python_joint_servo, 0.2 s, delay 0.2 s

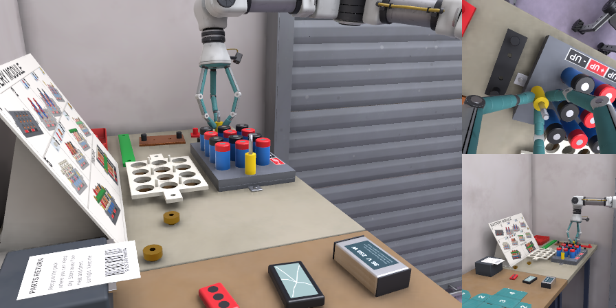R joints 114 60 -106 76 109 -88 -79, 640 -470 74, -2 20 -98, -7 98 20, 15, tips 0 -13 199, 13 8 199, -12 7 199. Torso joints 251. Base. Camera 739 512 320, -13 -94 -31, -99 13 -1
arm.servo_j([1.987, 1.039, -1.856, 1.318, 1.909, -1.539, -1.382])
arm.gripper.move(0.015)
arm.move_thumb(0.000, -0.013, 0.199)
arm.move_index(0.013, 0.008, 0.199)
arm.move_middle(-0.012, 0.007, 0.199)
torso.move(0.251)
base.move(0.000, 0.000, 0.000)

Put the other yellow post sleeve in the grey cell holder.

arm.servo_j([1.966, 1.043, -1.855, 1.326, 1.901, -1.518, -1.383])
arm.gripper.move(0.000)
arm.move_thumb(0.000, 0.001, 0.194)
arm.move_index(-0.008, -0.004, 0.189)
arm.move_middle(0.008, -0.002, 0.191)
